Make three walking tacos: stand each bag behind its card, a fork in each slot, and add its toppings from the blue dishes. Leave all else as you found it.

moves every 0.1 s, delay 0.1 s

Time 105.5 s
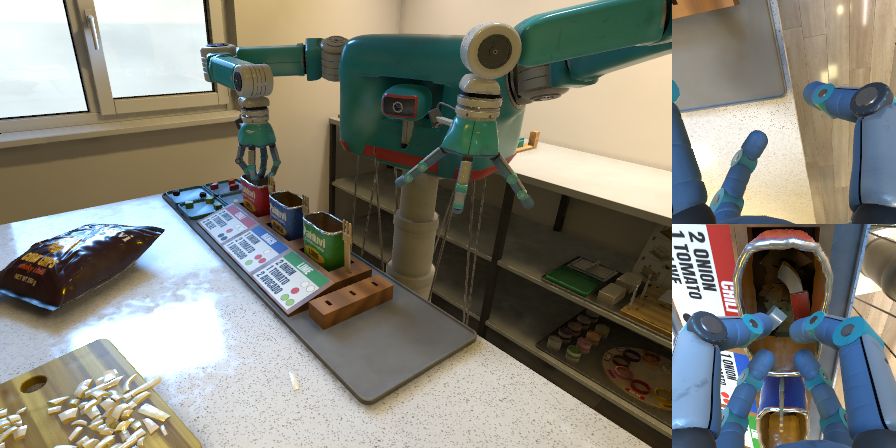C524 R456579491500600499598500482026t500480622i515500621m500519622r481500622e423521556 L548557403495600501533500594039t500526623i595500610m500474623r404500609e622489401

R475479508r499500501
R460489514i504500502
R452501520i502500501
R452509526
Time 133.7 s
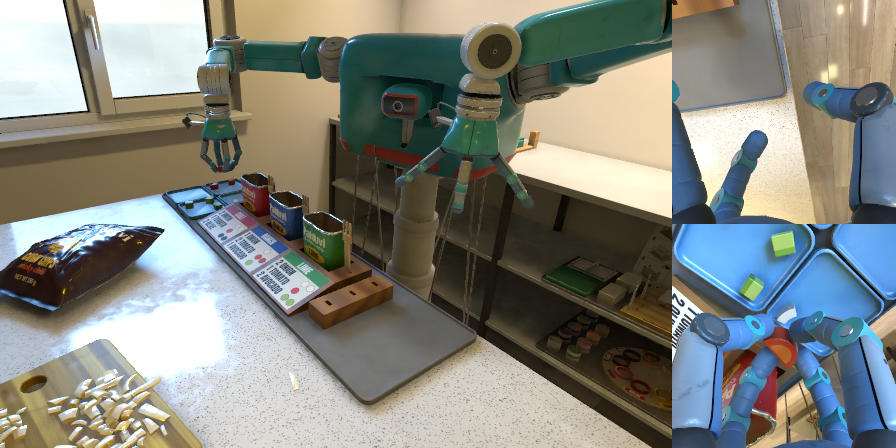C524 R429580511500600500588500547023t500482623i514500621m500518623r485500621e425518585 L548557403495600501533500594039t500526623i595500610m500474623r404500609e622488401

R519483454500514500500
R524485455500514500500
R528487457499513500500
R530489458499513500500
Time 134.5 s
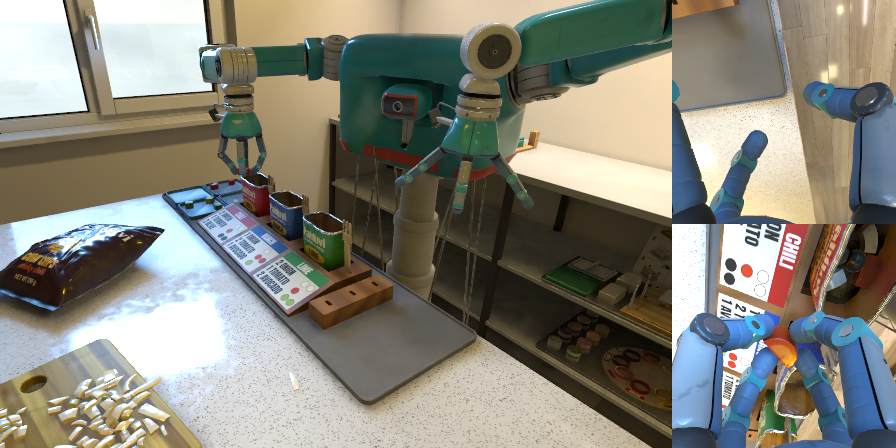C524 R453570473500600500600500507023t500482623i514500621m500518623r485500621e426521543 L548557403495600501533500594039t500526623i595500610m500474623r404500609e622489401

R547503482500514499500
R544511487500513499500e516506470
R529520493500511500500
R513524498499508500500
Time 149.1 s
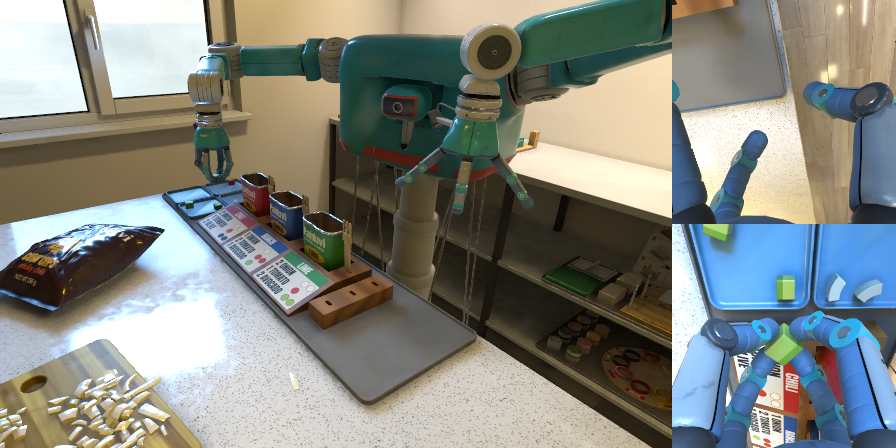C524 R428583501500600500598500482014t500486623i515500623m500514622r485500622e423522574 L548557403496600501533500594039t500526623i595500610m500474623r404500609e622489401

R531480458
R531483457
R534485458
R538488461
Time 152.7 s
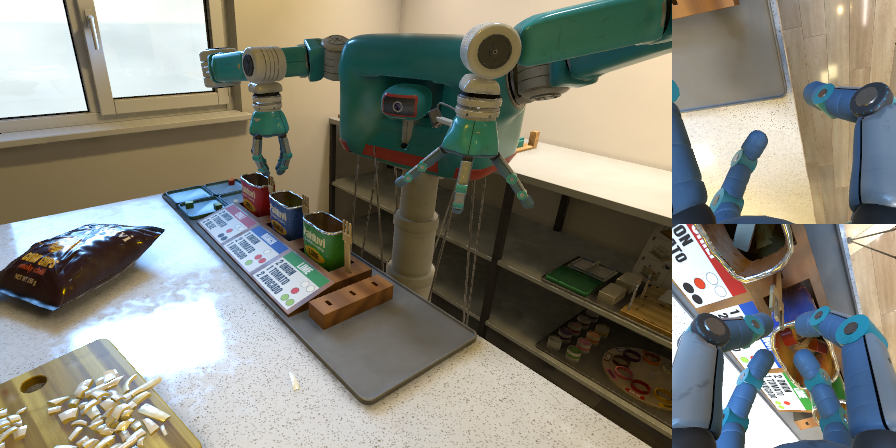C524 R465569477504600498582496442025t500481623i519500623m500519623r481500623e427523541 L548557403495600501533500594039t500526623i595500610m500474623r404500609e622489401

R480498531500519497500
R480498531500519497500
R481498531500519498500
R481498531500519498500t500499500r499500500
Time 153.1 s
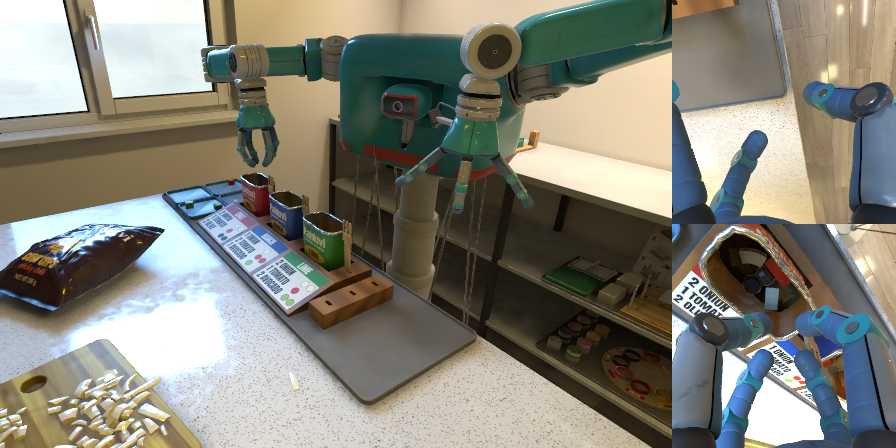C524 R456569491507600496561493421027t500480623i520500623m500520623r480500623e423522559 L548557403495600501533500594039t500526623i595500610m500474623r404500609e622489401

R481497530500519498500
R480498530500519498500i501500500m500501500
R480500531500519498500r499500500
R481506530500519498500
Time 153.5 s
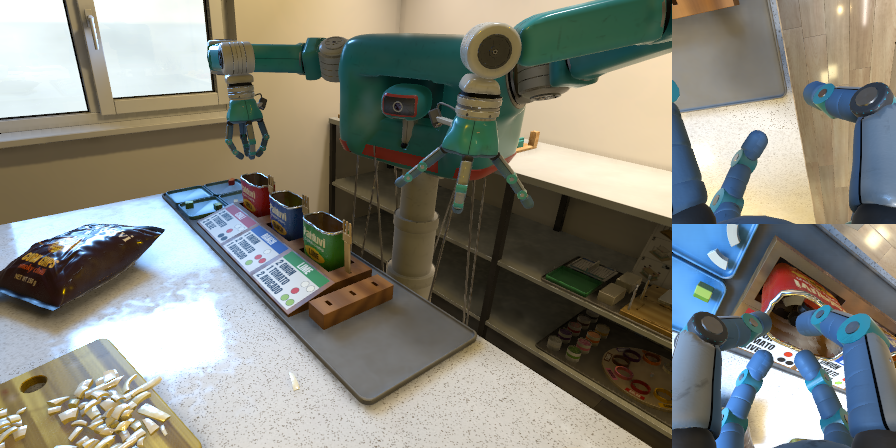C524 R448568504508599493535491407028t500479623i520500623m500520623r480500623e424519577 L548557403495600501533500594039t500526623i595500610m500474623r404500609e622489401

R484514526500519498500e508491535
R488523520500519497500t500499500i501500500m500501500r499500500 Le500500500
R493532512499519498500e505506515
R497535506499518498500
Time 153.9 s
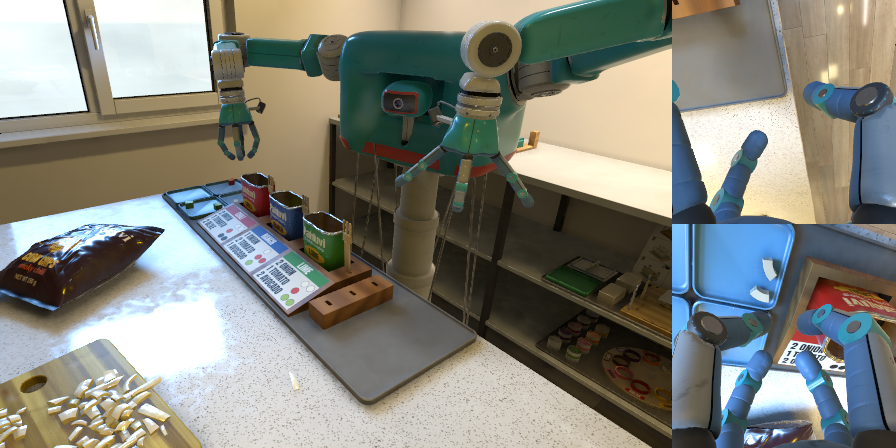C524 R440575515509599490507490401029t500479623i521500623m500521623r479500623e427516592 L548557403495600501533500594039t500526623i595500610m500474623r404500609e621488401

R499531501500517498500
R501524500500513498500
R501510500
hold
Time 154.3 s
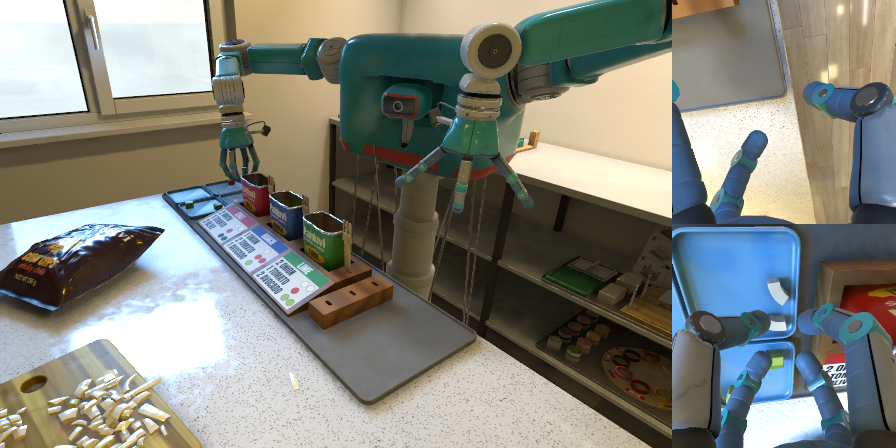C524 R439589516509599488482490402030t500478623i522500623m500522623r478500623e428521593 L548557403495600501533500594039t500526623i595500610m500474623r404500609e622489401

R501499501
hold
R503507502501500501500t500497500i502500500m500503500r497500500
R507523505504500503500
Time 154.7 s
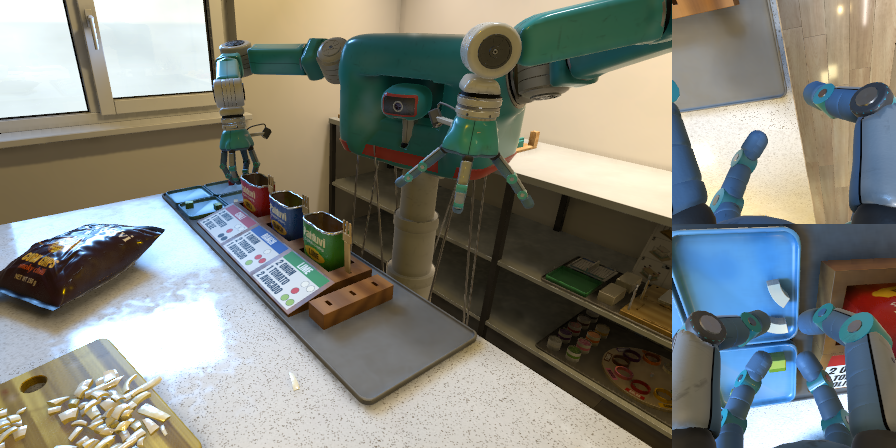C524 R440590516509599488481489402030t500478623i522500623m500522623r478500623e428521594 L548557403495600501533500594039t500526623i595500610m500474623r404500609e622489401

R509531506505500504500t500498500i502500500r498500500
R506527504
R502518503
R501509502
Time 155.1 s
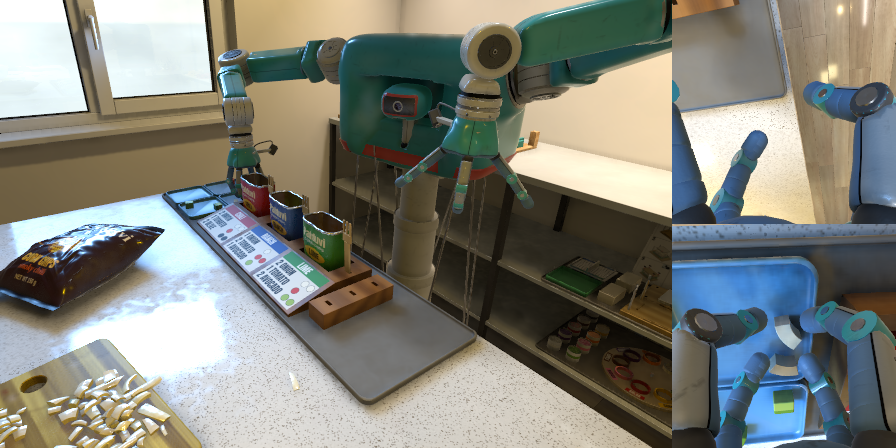C524 R442602518505600493482494402035t500476623i524500623m500524623r476500623e427528591 L548557403495600501533500594039t500526623i595500610m500474623r404500609e622489401

R500503501
R500501501
R500501501
Ri501500500
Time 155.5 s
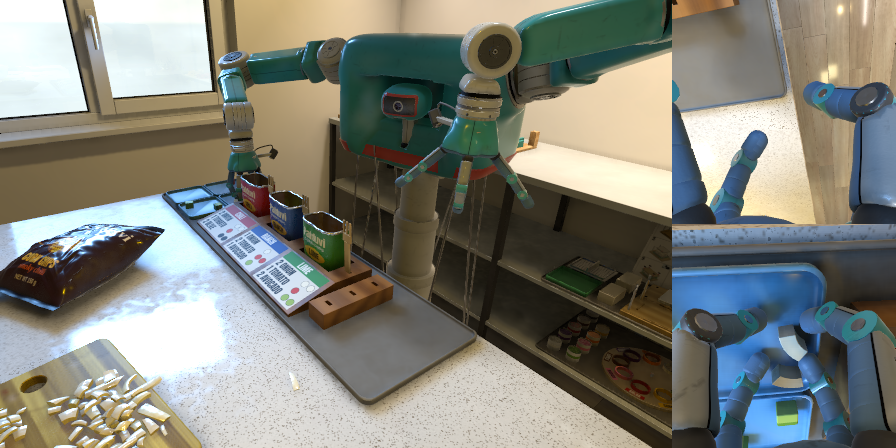C524 R442604519505600493482494402035t500476623i523500623m500524623r476500623e428530591 L548557403495600501533500594039t500526623i595500610m500474623r404500609e622488401

hold
Rt500508500i492500500m500492500r508500500
Rt500512500i489500500m500489500r512500500
Rt500512500i488500500m500489500r512500500
Rt500502499i496500499m500497499r504500499
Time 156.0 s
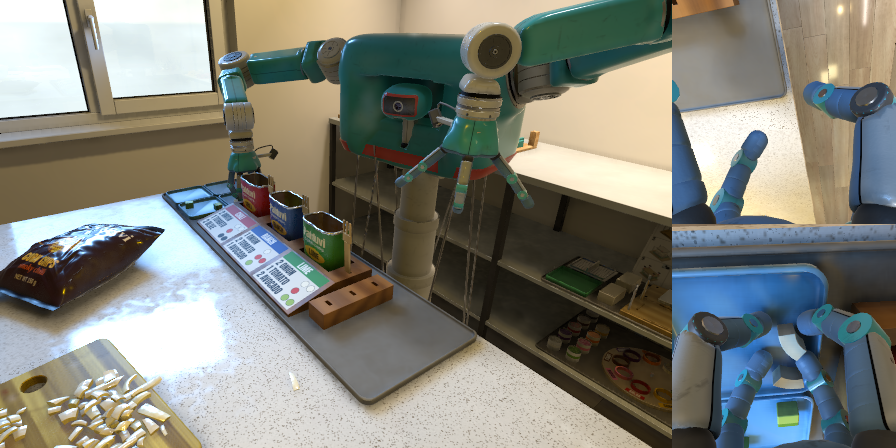C524 R442604519505600493482494402024t500482623i519500623m500520623r481500623e428530591 L548557403495600501533500594039t500526623i595500610m500474623r404500609e622489401

Rt500503497i493500496m500493496r505500496
Rr504500497
Rt500507498i493500497m500493498r505500498
hold
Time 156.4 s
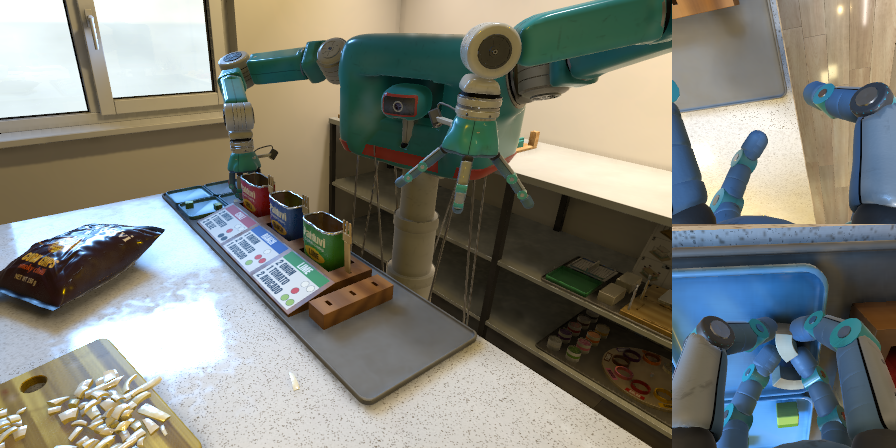C524 R442604519505600493482494402017t500485622i515500622m500515622r488500621e428530591 L548557403495600501533500594039t500526623i595500610m500474623r404500609e622489401

Rt500505499i495500499m500495499r502500500
R500499500
hold
hold
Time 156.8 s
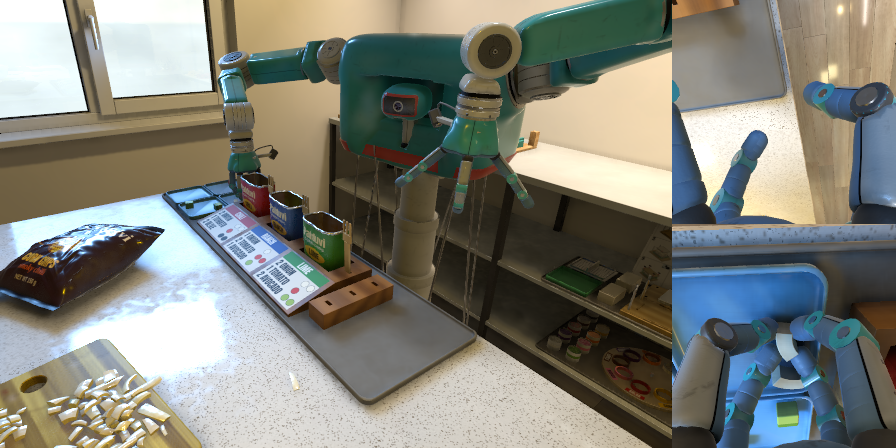C524 R442604519505600493482494402017t500486623i515500623m500516623r489500622e428530591 L548557403495600501533500594039t500526623i595500610m500474623r404500609e622489401

R499483500500494501500
R497466497500488501500
R489459488500485501500
R482460477501482501500
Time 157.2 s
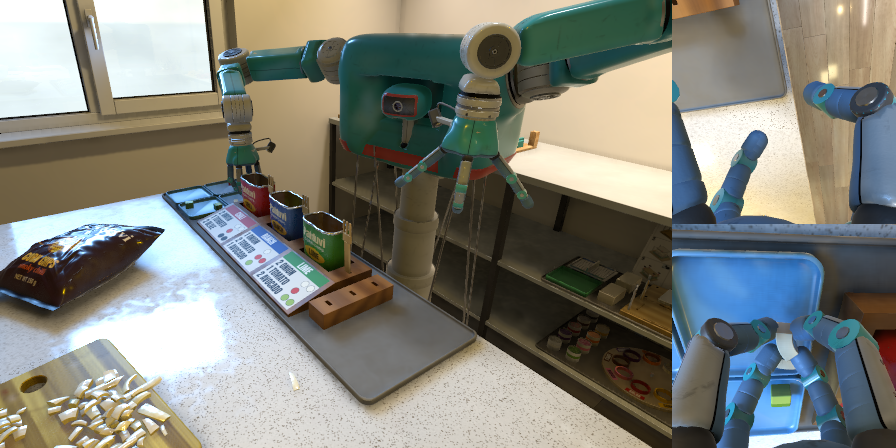C524 R441597518505600493490494401017t500486623i515500623m500516623r489500622e427526591 L548557403495600501533500594039t500526623i595500610m500474623r404500609e622489401

R481462468501481501500
R487466461500481502500
R500472456500481502500
R512478453500481501500e496501448
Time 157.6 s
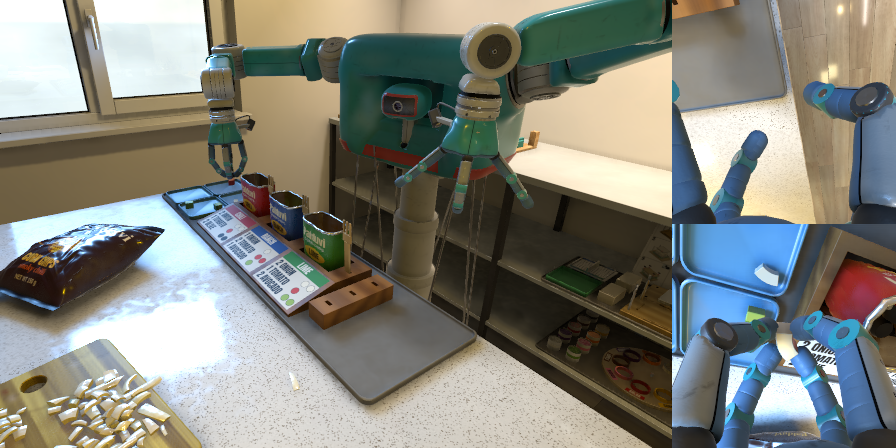C524 R434581505505600495518494402017t500486623i515500623m500516623r489500622e424523580 L548557403495600501533500594039t500526623i595500610m500474623r404500609e622488401

R522486454500482501500e500502446
R529491455500482502500e504504446
R533493455500482502500e508503445
R533493455499482501500e512502446
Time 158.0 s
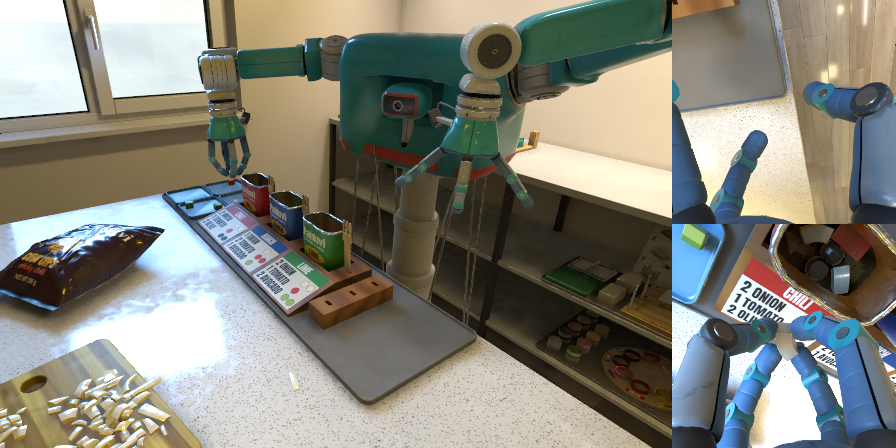C524 R442575484504600497545495411017t500486623i515500623m500516623r489500622e424524557 L548557403495600501533500594039t500526623i595500610m500474623r404500609e622488401

R532494456500482501500i495499498m500495498r503499499e515500450
R532493456500482502500
R533493456499482502500
R533493456499482501500
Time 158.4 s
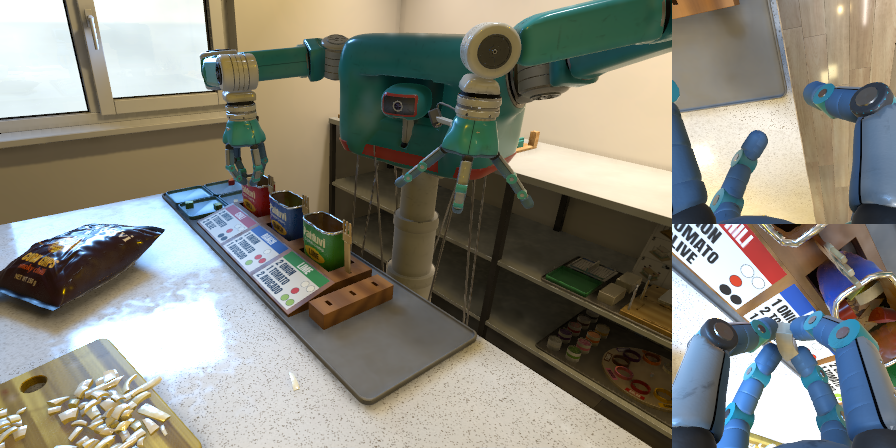C524 R456572464503600499568497427017t500486623i515500623m500516623r489500622e430523533 L548557403495600501533500594039t500526623i595500610m500474623r404500609e622488401

R534494457500482501500
R537494459500482501500
R542495465500482501500
R546497471499482502500
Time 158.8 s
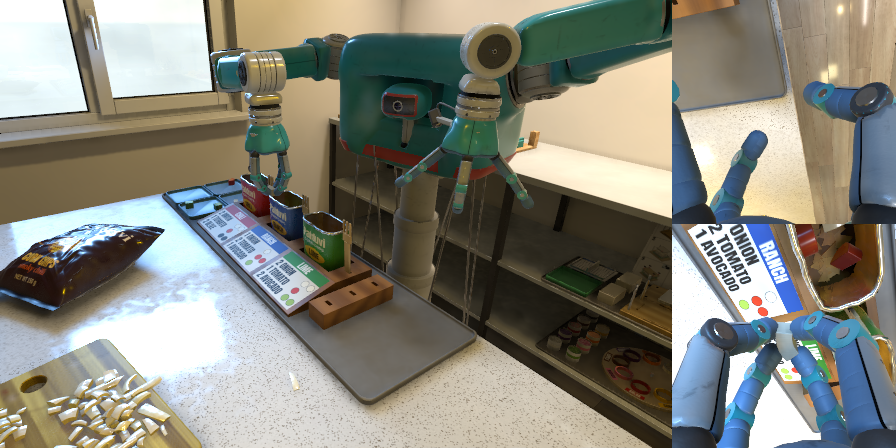C524 R471570445502600500585498448017t500486623i515500623m500516623r489500622e444522513 L548557403495600501533500594039t500526623i595500610m500474623r404500609e622488401

R548503478499482502500i495499498r502499499
R546510485500482501500i495499498m500496499r502499499
R531520492500486500500i495499498r502499499
R514525496499490500500i495499498m500496498r502499498e509510496
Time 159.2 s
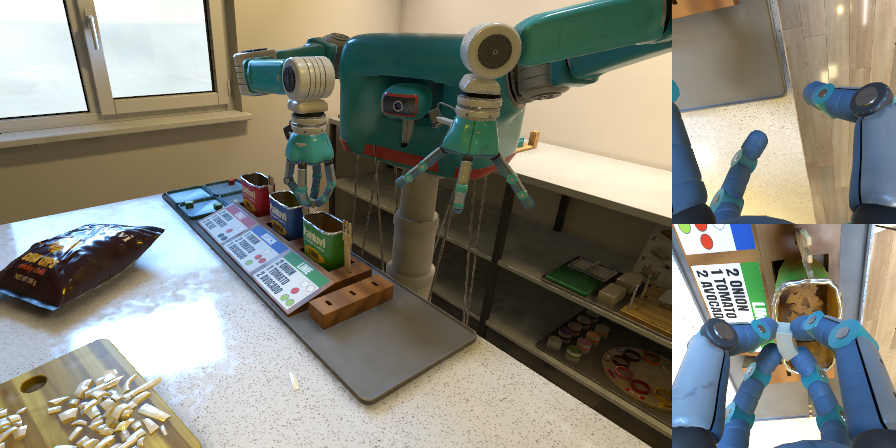C524 R491572434500600500596500473017t500486623i515500623m500516623r489500622e459522499 L548557403495600501533500594039t500526623i595500610m500474623r404500609e622488401

R504517500499495500500i495499498r502499499
R501505501500498500500i495499498r502499499
R501499501i495499498r502499499
Ri495499498r503499499
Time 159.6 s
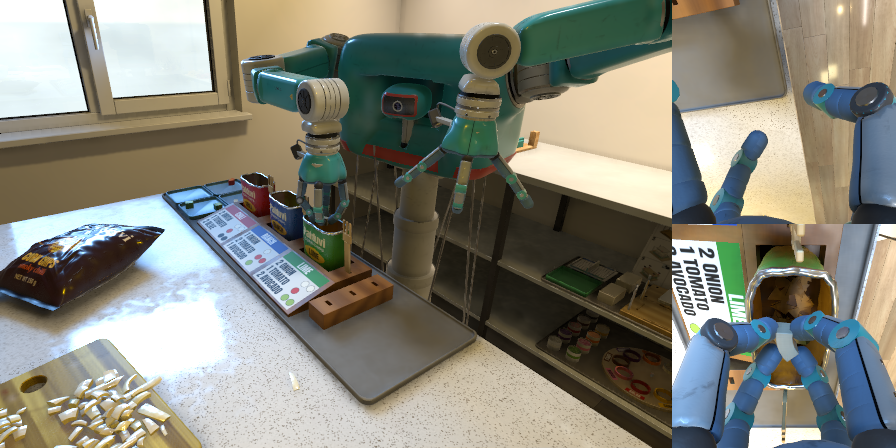C524 R494580433500600500598500483017t500486623i515500624m500516623r489500622e462525498 L548557403495600501533500594039t500526623i595500610m500474623r404500609e622488401

Ri495499498r503499499
Ri495499498r502499499
R502498501i495498498r502499499
R506498501500501500500i495498498r502499499
R507498501i495498498r502499499
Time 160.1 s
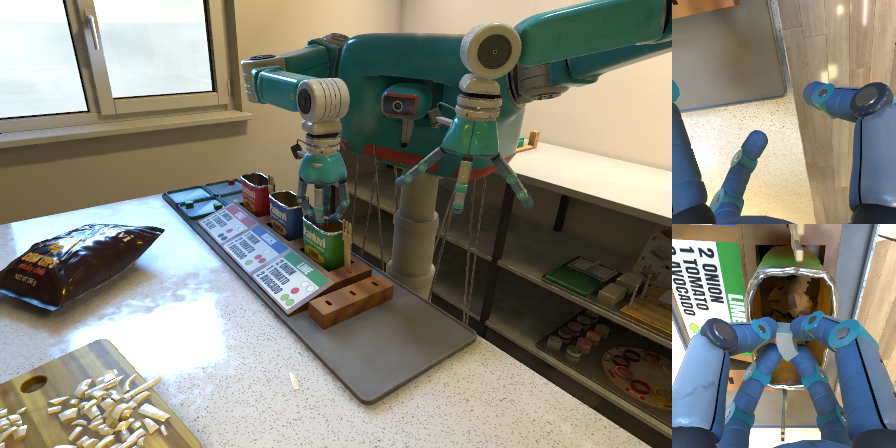C524 R494579433500600500598500483017t500486623i515500624m500516623r489500622e462525498 L548557403495600501533500594039t500526623i595500610m500474623r404500609e622488401

Ri495498498r502499499
Ri495498498r502499499
Ri495498498r502499499
Ri495498498r502499499
Rt500502499i497499499m500498499r501500499
Rt500501500i499500500m500499500r501500500
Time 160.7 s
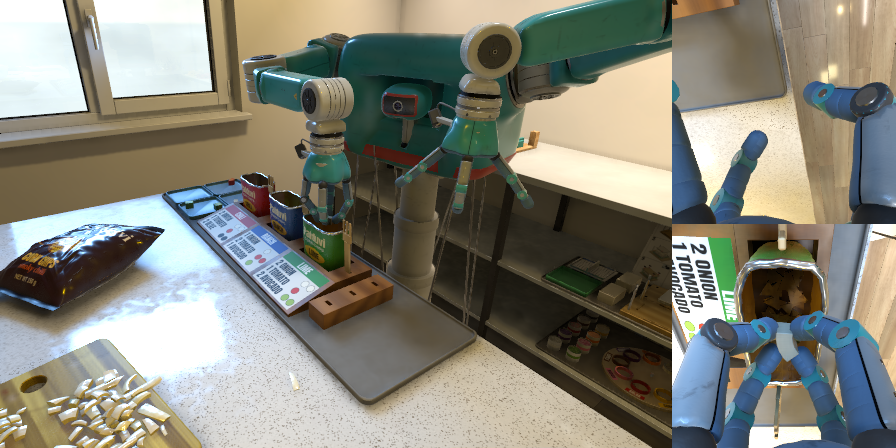C524 R496579433500600500598500482017t500486623i515500624m500516623r489500622e463525498 L548557403495600501533500594039t500526623i595500610m500474623r404500609e622488401

Rt500498500i502500500m500502500r498500500
Rt500497500i503500500m500503500r497500500
Rt500496500i504500500m500504500r496500500
Rt500495500i505500500m500504500r494500501
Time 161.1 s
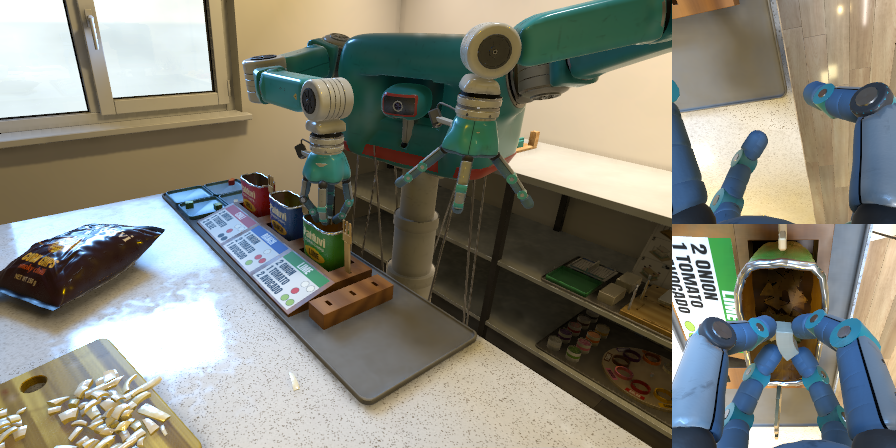C524 R496579433500600500598500482021t500484624i517500624m500517623r488500622e463525498 L548557403495600501533500594039t500526623i595500610m500474623r404500609e622488401

Ri503500499m500502500r494500501
Rt500498499r495500501
Rr496500501
hold
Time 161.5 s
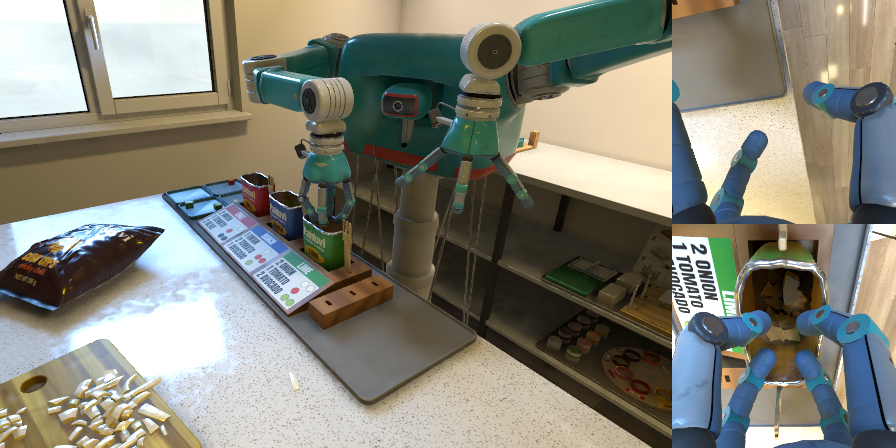C524 R496579433500600500598500482028t500479623i520500623m500520623r481500623e463525498 L548557403495600501533500594039t500526623i595500610m500474623r404500609e622488401

R499490501500504500500
R495477502500509500500
R484472505499514499500
R468478509499517499500
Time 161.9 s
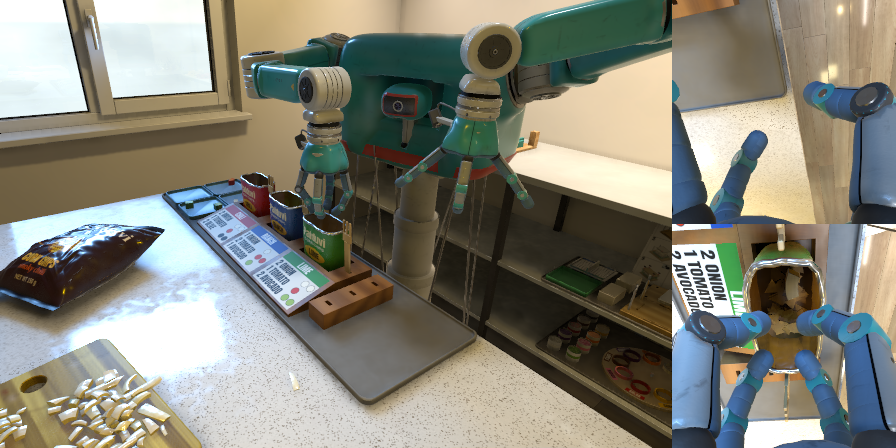C524 R494573434500600500596500473028t500479623i521500623m500520623r480500623e462522498 L548557403495600501533500594039t500526623i595500610m500474623r404500609e622488401

R457488515500519499500
R454495520500519499500
R457498526500519499500r499500500
R460499533500518498500
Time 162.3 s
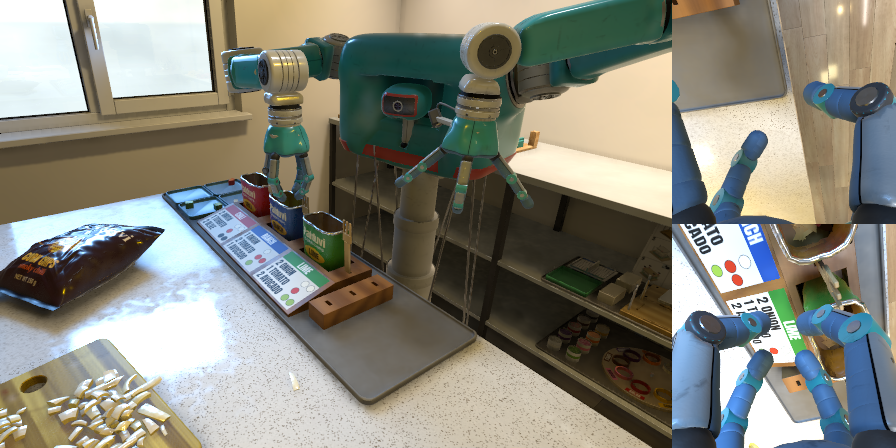C524 R476569441502600499585498447028t500479623i521500623m500520623r480500623e450521507 L548557403495600501533500594039t500526623i595500610m500474623r404500609e622488401

R463499540500519498500e465503541
R466499544500519499500e468500543
R469498545500519499500
R470498545500519499500
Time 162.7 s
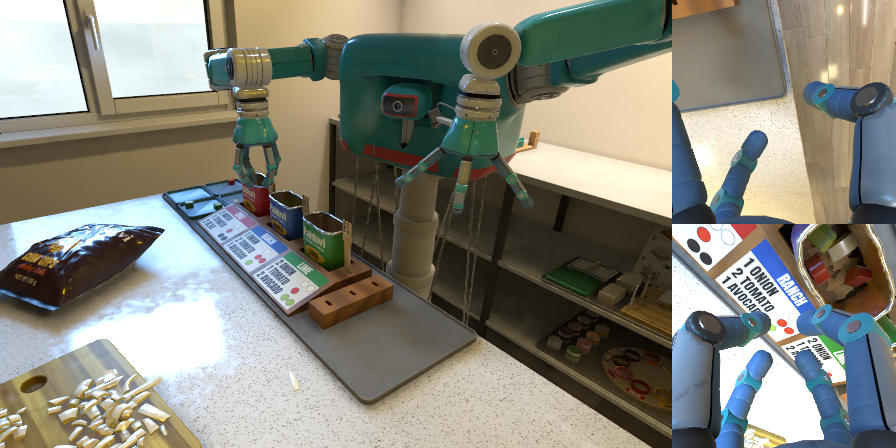C524 R460569458503600497566496425028t500479623i521500623m500520623r479500623e435522524 L548557403495600502533500594039t500526623i595500610m500474623r404500609e622488401

R470499545500518499500i501500500m500501500
R469499545500518498500
R469499544500519498500
R470500544501519499500
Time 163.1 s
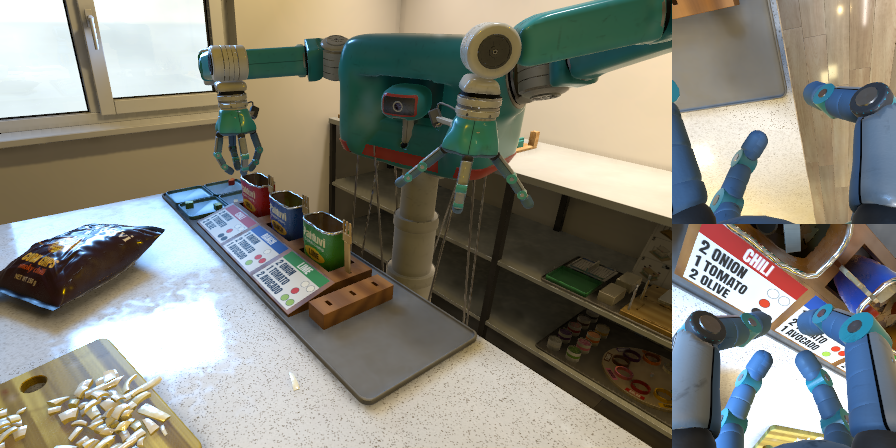C524 R447569478505600496542494410029t500479623i521500623m500521623r479500623e425523547 L548557403495600501533500594039t500526623i595500610m500474623r404500609e622489401

R473505545501518499500
R477512545500518499500e498494553
R482522543500518499500t500499500e502499548
R490532539500518499500e504505543
